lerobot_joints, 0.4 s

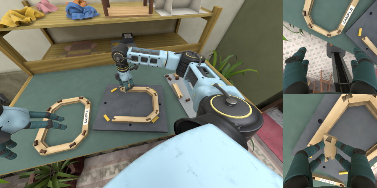R joints 73 50 -74 95 -101 94 45, 502 -240 968, -1 0 -100, -100 3 1, 24, tips 19 -19 130, 19 21 131, -19 20 131, -19 -20 131. L joints 104 49 -86 120 -74 98 -17, 384 146 1107, 0 0 -100, 0 -100 0, 112, tips 19 66 131, 19 -66 131, -19 -66 131, -19 66 131. Torso joints 738. Base. Head -39 52. Camera 113 -47 1432, 48 -39 -79, -62 -78 0
{"right_j1.pos": 72.8, "right_j2.pos": 49.8, "right_j3.pos": -73.9, "right_j4.pos": 95.1, "right_j5.pos": -100.5, "right_j6.pos": 94.1, "right_j7.pos": 45.2, "right_grip.pos": 21, "right_thumb_x.pos": 18.6, "right_thumb_y.pos": -19.3, "right_thumb_z.pos": 130.3, "right_index_x.pos": 18.6, "right_index_y.pos": 20.6, "right_index_z.pos": 130.8, "right_middle_x.pos": -18.6, "right_middle_y.pos": 20.4, "right_middle_z.pos": 130.7, "right_ring_x.pos": -18.6, "right_ring_y.pos": -19.6, "right_ring_z.pos": 130.6, "left_j1.pos": 104.4, "left_j2.pos": 49.0, "left_j3.pos": -86.0, "left_j4.pos": 120.1, "left_j5.pos": -74.4, "left_j6.pos": 98.0, "left_j7.pos": -17.5, "left_grip.pos": 100, "left_thumb_x.pos": 18.6, "left_thumb_y.pos": 66.1, "left_thumb_z.pos": 131.0, "left_index_x.pos": 18.6, "left_index_y.pos": -66.1, "left_index_z.pos": 131.1, "left_middle_x.pos": -18.6, "left_middle_y.pos": -66.1, "left_middle_z.pos": 131.1, "left_ring_x.pos": -18.6, "left_ring_y.pos": 66.1, "left_ring_z.pos": 131.0, "t1.pos": 738.3, "forward.pos": 0.0, "left.pos": 0.0, "turn_left.pos": 0.0, "pan.pos": -38.6, "tilt.pos": 51.7}

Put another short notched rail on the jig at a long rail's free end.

{"right_j1.pos": 75.2, "right_j2.pos": 33.7, "right_j3.pos": -75.8, "right_j4.pos": 76.2, "right_j5.pos": -103.5, "right_j6.pos": 92.5, "right_j7.pos": 37.0, "right_grip.pos": 8, "right_thumb_x.pos": 18.6, "right_thumb_y.pos": -5.2, "right_thumb_z.pos": 125.3, "right_index_x.pos": 18.6, "right_index_y.pos": -3.6, "right_index_z.pos": 120.3, "right_middle_x.pos": -18.6, "right_middle_y.pos": -3.9, "right_middle_z.pos": 120.2, "right_ring_x.pos": -18.6, "right_ring_y.pos": 3.4, "right_ring_z.pos": 120.2, "left_j1.pos": 104.3, "left_j2.pos": 49.1, "left_j3.pos": -86.0, "left_j4.pos": 120.1, "left_j5.pos": -74.4, "left_j6.pos": 98.0, "left_j7.pos": -17.5, "left_grip.pos": 100, "left_thumb_x.pos": 18.6, "left_thumb_y.pos": 66.1, "left_thumb_z.pos": 131.0, "left_index_x.pos": 18.6, "left_index_y.pos": -66.1, "left_index_z.pos": 131.1, "left_middle_x.pos": -18.6, "left_middle_y.pos": -66.1, "left_middle_z.pos": 131.1, "left_ring_x.pos": -18.6, "left_ring_y.pos": 66.1, "left_ring_z.pos": 131.0, "t1.pos": 738.3, "forward.pos": 0.0, "left.pos": 0.0, "turn_left.pos": 0.0, "pan.pos": -38.6, "tilt.pos": 51.7}
